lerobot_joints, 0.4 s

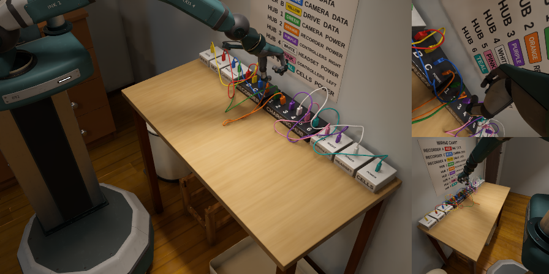R joints -67 66 62 10 -34, 366 693 140, 37 2 -93, -5 100 0, 16, tips 24 28 109, 17 74 110, 6 43 78. Torso joints 699. Base. Camera 1149 -60 897, -62 38 -68, 56 83 -5
{"j1.pos": -66.7, "j2.pos": 65.8, "j3.pos": 62.1, "j4.pos": 9.9, "j5.pos": -33.8, "grip.pos": 16, "thumb_x.pos": 24.2, "thumb_y.pos": 27.6, "thumb_z.pos": 108.5, "index_x.pos": 16.9, "index_y.pos": 73.7, "index_z.pos": 110.1, "middle_x.pos": 6.0, "middle_y.pos": 42.8, "middle_z.pos": 78.1, "t1.pos": 698.6, "forward.pos": 0.0, "left.pos": 0.0, "turn_left.pos": 0.0}

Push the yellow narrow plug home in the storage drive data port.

{"j1.pos": -66.7, "j2.pos": 66.1, "j3.pos": 61.6, "j4.pos": 10.1, "j5.pos": -33.8, "grip.pos": 30, "thumb_x.pos": 58.8, "thumb_y.pos": 102.7, "thumb_z.pos": 73.9, "index_x.pos": 25.5, "index_y.pos": 138.0, "index_z.pos": 102.0, "middle_x.pos": 4.8, "middle_y.pos": 152.8, "middle_z.pos": 103.2, "t1.pos": 698.6, "forward.pos": 0.0, "left.pos": 0.0, "turn_left.pos": 0.0}
